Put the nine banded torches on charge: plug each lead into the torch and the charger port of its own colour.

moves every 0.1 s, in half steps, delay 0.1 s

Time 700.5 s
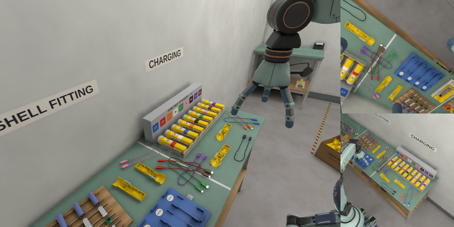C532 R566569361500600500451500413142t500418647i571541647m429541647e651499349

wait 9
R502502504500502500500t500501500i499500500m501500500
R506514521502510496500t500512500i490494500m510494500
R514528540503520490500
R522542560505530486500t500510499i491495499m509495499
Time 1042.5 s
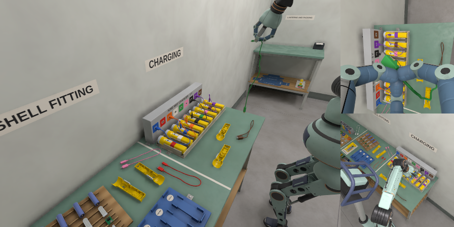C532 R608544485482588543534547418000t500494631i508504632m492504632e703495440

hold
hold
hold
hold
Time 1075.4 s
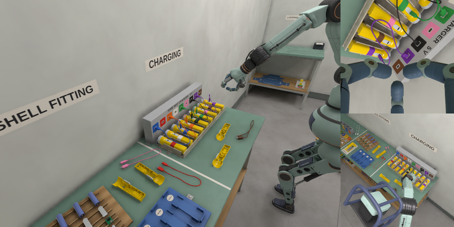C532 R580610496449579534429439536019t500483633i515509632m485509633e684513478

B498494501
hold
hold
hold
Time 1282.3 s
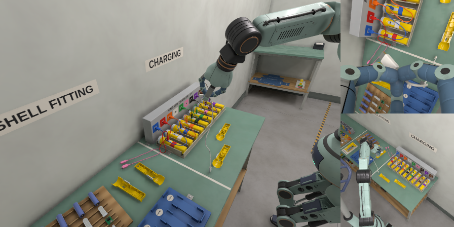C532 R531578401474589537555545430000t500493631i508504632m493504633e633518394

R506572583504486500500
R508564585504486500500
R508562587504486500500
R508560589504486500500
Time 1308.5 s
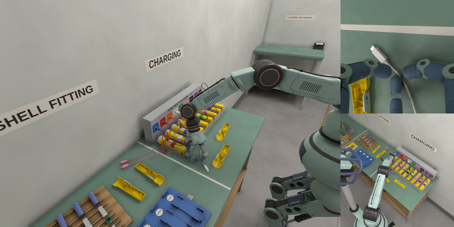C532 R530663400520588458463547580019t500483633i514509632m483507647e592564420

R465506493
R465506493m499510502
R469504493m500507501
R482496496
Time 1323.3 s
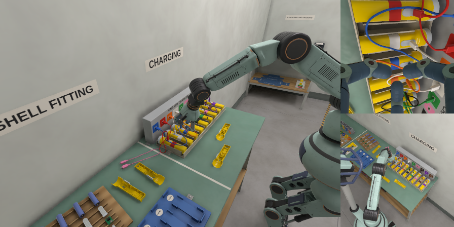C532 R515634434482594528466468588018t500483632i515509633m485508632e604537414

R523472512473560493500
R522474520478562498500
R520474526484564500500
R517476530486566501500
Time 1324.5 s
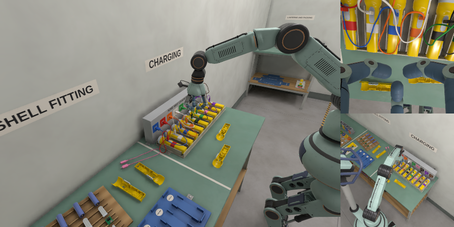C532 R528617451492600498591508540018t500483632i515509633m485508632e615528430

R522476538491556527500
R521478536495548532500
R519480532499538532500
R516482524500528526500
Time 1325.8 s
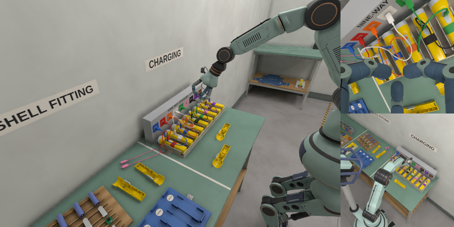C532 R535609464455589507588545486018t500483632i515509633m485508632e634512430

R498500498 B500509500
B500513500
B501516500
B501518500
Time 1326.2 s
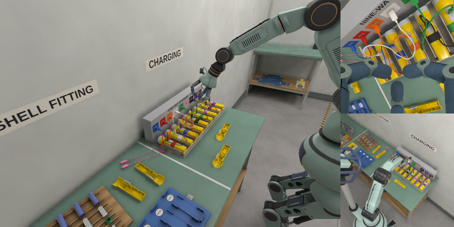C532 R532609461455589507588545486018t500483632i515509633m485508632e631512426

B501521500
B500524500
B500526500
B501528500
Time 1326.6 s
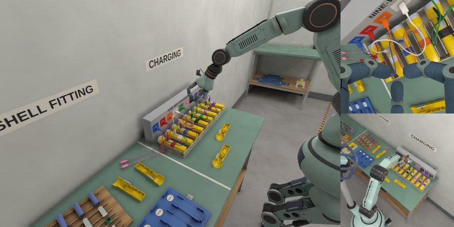C532 R526609452455589507588545486018t500483632i515509633m485508632e624512417

B501530500
B501532501
B501534501
B501535500
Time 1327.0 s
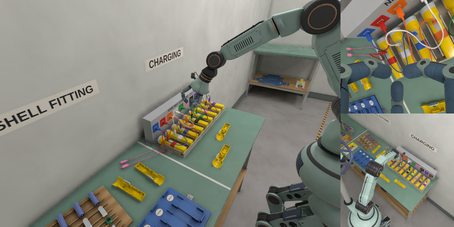C532 R517609441455589507588545486018t500483632i515509633m485508632e615512406

B501536500
B501537500
B501538500
B501538500
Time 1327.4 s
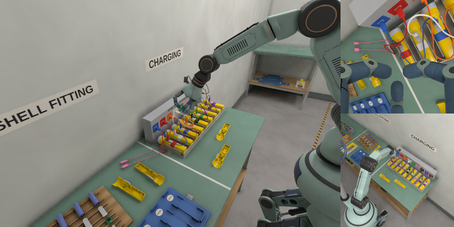C532 R508609430455589507588545486018t500483632i515509633m485508632e607512396

B501538500
B501538500
B501538500
B501538500
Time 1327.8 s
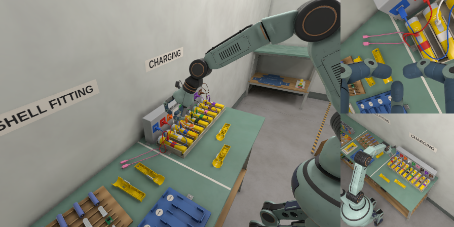C532 R498609417455589507588545486018t500483632i515509633m485508632e597512383

B501537500
B501536501
B500535501
B500533500
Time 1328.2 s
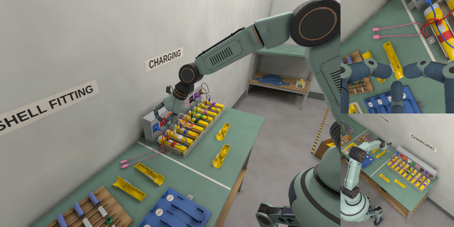C532 R487609404455589507588545487018t500483632i515509633m485508632e586512370

B501531500
B501528500
B501526500
B501525500
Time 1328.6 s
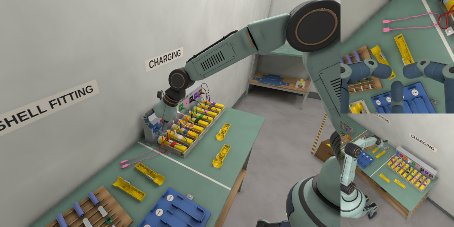C532 R479609392455589507588545487018t500483632i515509633m485508632e578512359

B501522500
B500519500
B500516500
B500514500
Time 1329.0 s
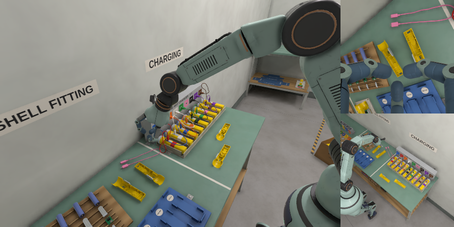C532 R472609384455589507588545487018t500483632i515509633m485508632e571512350

B500511500
B500507500
B500504500
hold
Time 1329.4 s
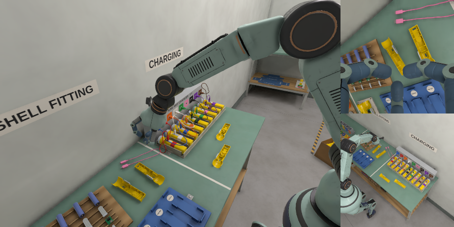C532 R470609381455589507588545487018t500483632i515509633m485508632e569512347

hold
R487518509
R474536522
R461554530
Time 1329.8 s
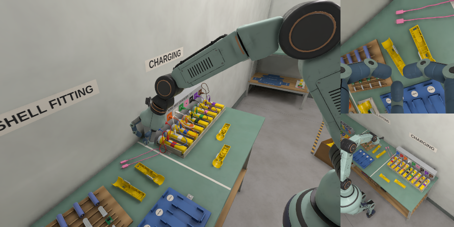C532 R469610381455589507588545487018t500483632i515509633m485508632e567513347

R452564536
R448572541
R445578545
R443580545
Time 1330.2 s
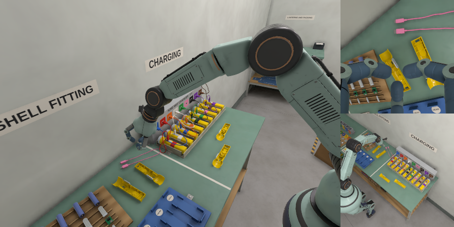C532 R459624389456589507588545487018t500483632i515509633m485508632e556525354

R445582545500502502500
R454578540
R463574531
R476566518
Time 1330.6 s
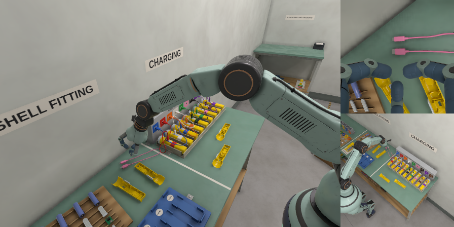C532 R446644399456589507588545486018t500483632i515509633m485508632e542549362

R489556507
R496540504
R498528502
R498514500
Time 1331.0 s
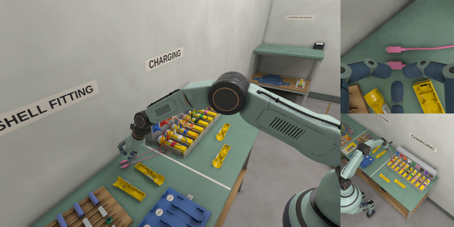C532 R443655401455589507588545486018t500483632i515509633m485508632e539556364

hold
hold
hold
Ri496498501
hold
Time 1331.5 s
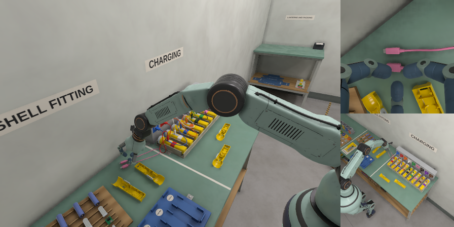C532 R443656401455589507588546486018t500483632i515509633m485508632e539556364

Ri496498501
Ri496497501
Ri496497501
Ri496498501
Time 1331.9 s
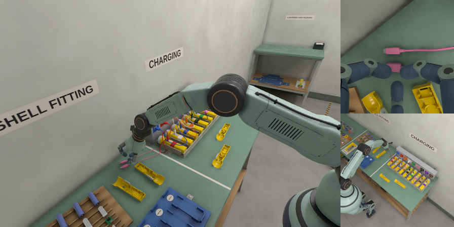C532 R443656401455589507588546486015t500483632i510506635m485508632e539556364

Ri498499502
Ri500500502
Ri502501503
Ri502501503
Ri502501503
Ri502501503
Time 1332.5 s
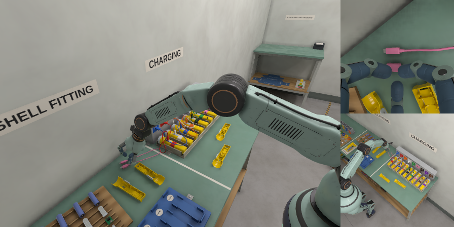C532 R443656401455589507588546486014t500483632i510506639m485508632e539556364

R500502500i502501503
R502508500500500498500i503502503
R506514503500500496500i503502503
R506520503499500494500
R506526501i503502502
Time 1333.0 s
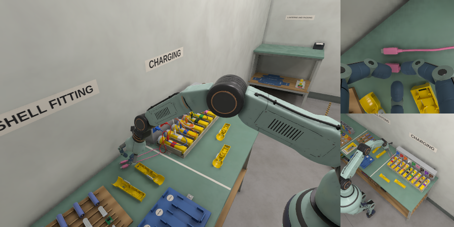C532 R444658401457590507589544486017t500483632i513508644m485508632e538559364

R504528498500500498500i503502502
R503526494i502501502
R504516484
R504506476
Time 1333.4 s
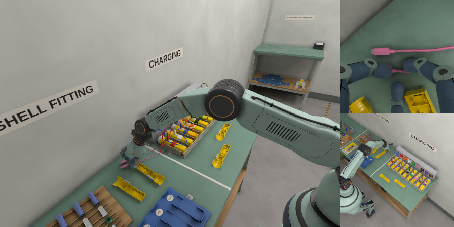C532 R445663401458591507590542486019t500483632i516509646m485508632e538561364

R505500472i501504502
R504496476i501506502
R503490488i500508502
R500484500i501507502
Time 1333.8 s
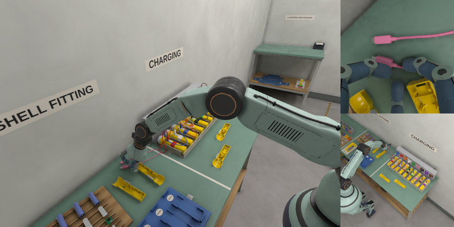C532 R446663396458591507589542486020t500483632i516509647m485508632e538558362

Ri501502500
Ri500497499
Ri500495499
hold
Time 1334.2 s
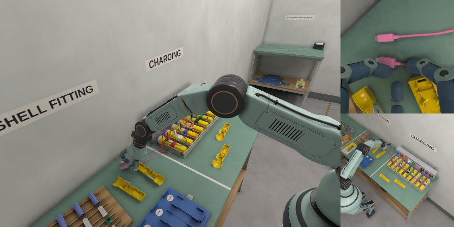C532 R446661396458591507590542486022t500483632i517514647m485508632e538556362

Ri513506500m501500500
R500498502502494504500t500503498i514507498m504498497
R500498502501486510500t500501500i509505487m500500501
R500498502501482514500t500500501i502501486m499500501
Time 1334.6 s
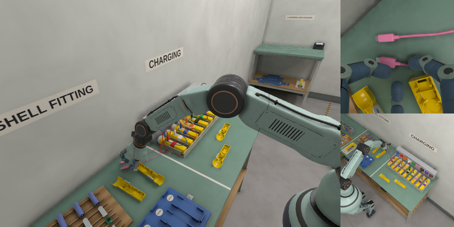C532 R446661396457590506589543487026t500483632i525515647m486508632e538556362

R500500500501482514500i498499489
R500500500499484512500i494496496
R500498502499486510500i489494499
R500498502501490508500i492495500
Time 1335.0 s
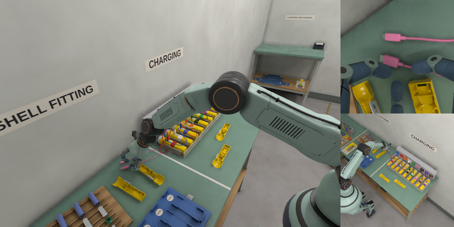C532 R445660396447585500585553500024t500483633i523513633m485508633e541555365

R498500502501492506500t500504497i497498497m505497496
R498500502t500500499i497498500m500501500
Rm499501501
Rt500498501
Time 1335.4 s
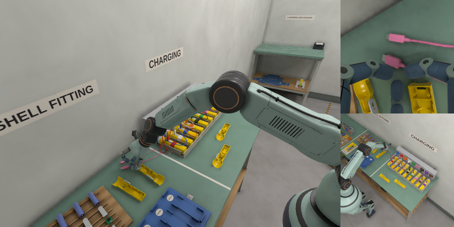C532 R445660396444583497583556504016t500485631i517510631m488507631e541555366

Rt500499501
R500500500500502500500t500495501i503502500m495503500
R498504502500510500500
R496506504500520500500t500496500
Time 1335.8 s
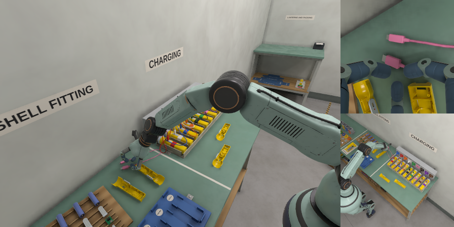C532 R445660396444583498583556503022t500481633i517510633m484510632e541555366

R496508504500530500500
R494512503500536500500
R494522503500528500500
R496528502500514500500
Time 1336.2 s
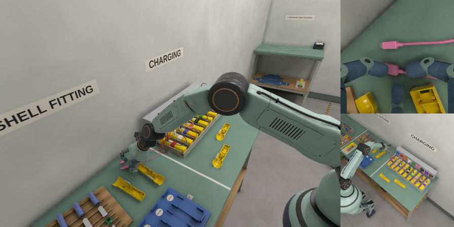C532 R444663398445583511581556484027t500478633i519511633m481511632e539555363

R497522494500496500500
R497510488500478500500
R497508486500470500500
R497508488500468500500
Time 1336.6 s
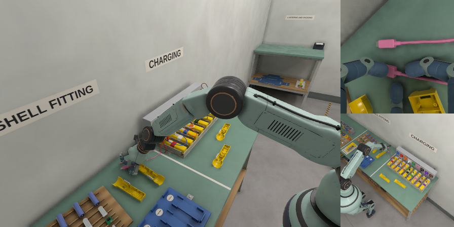C532 R443666396445583507582556490026t500478633i519510632m482509632e538558363

R497508490500474500500m499502501
R499506492500482500500i501502501m499503502
R498506496498490500500m499504502
Ri500503501
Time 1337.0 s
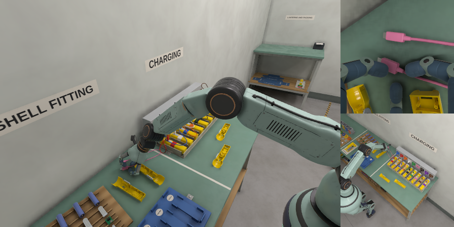C532 R443666394445583498583555503026t500478633i519510632m482509632e538560365

R500506498500498502500m498505502
hold
Rm498505502
R498508498i500503502
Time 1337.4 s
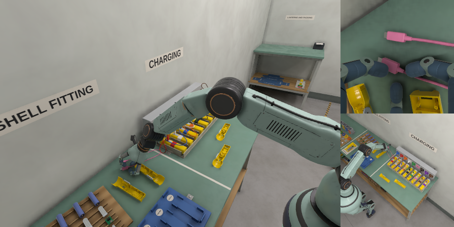C532 R443666394444583498583556504026t500478633i519510632m482509632e539560365

R496508498m498506502
R494508497
R494508497i501503502
R494510497m498505502
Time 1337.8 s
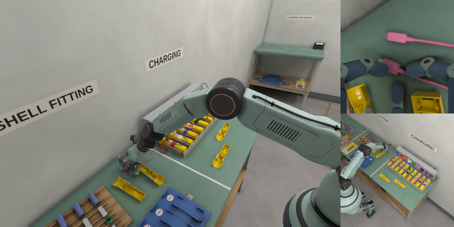C532 R442666394444583498583556504027t500478633i518511633m482511632e538560365

R494510497
hold
hold
Rt500505500i496498501m502499502
Ri496497500m503497501
